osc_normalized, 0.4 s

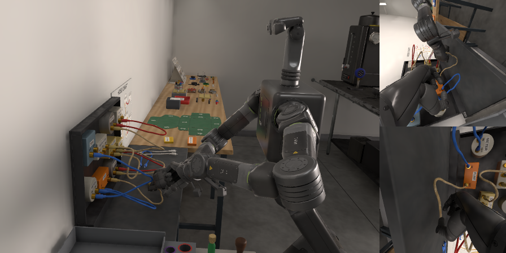R 460 -34 849, 33 -64 -69, 89 46 0, 9, tips 17 30 106, 18 64 107, 6 43 74, -10 40 66, -21 39 60. L 410 219 974, 72 1 -70, -1 100 0, 10, tips 17 -29 106, 18 -65 108, 7 -44 74, -10 -40 66, -21 -39 60. Base. Camera 307 1227 1513, 3 -96 -29, -100 -4 4

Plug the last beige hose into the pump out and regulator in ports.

[0.133, -0.208, -0.115, 0.004, -0.007, -0.009, 0.81, 0.000, 0.000, 0.000, 0.000, 0.000, 0.000, 0.000, 0.000, 0.000, 0.000, 0.000, 0.000, 0.000, 0.000, 0.000, 0.000, 0.000, 0.000, 0.000, 0.000, 0.000, 0.80, 0.000, 0.000, 0.000, 0.000, 0.000, 0.000, 0.000, 0.000, 0.000, 0.000, 0.000, 0.000, 0.000, 0.000, 0.000, 0.000, 0.000, 0.000]
